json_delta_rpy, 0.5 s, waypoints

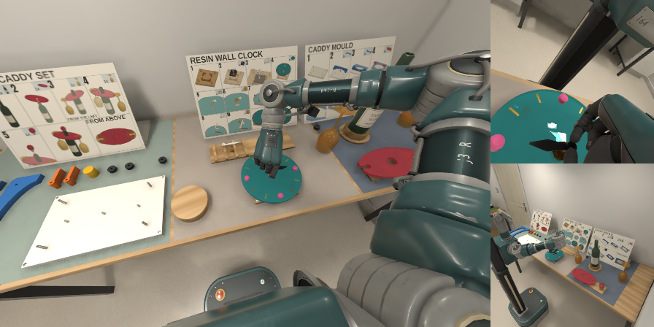R 395 -172 62, -1 -2 -100, -92 39 0, 3, tips 17 34 106, 18 57 108, 6 45 62, -10 43 55, -22 42 51. Base. Head -14 53. Camera 125 -21 494, 59 -14 -80, -24 -97 0

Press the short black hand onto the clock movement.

{"arm": {"position": {"x": -0.2, "y": -0.2, "z": -12.0}, "rotation": {"roll": 0.1, "pitch": -0.1, "yaw": 0.2}, "grip": 0.00, "thumb": {"thumb_x": -0.1, "thumb_y": 4.8, "thumb_z": -2.8}, "index": {"index_x": 0.8, "index_y": -5.0, "index_z": -2.8}, "middle": {"middle_x": 0.0, "middle_y": -0.4, "middle_z": 0.0}, "ring": {"ring_x": -0.3, "ring_y": -0.6, "ring_z": 0.5}, "little": {"little_x": 0.4, "little_y": 0.0, "little_z": -0.1}}, "head": {"pan": 0.1, "tilt": -0.1}}
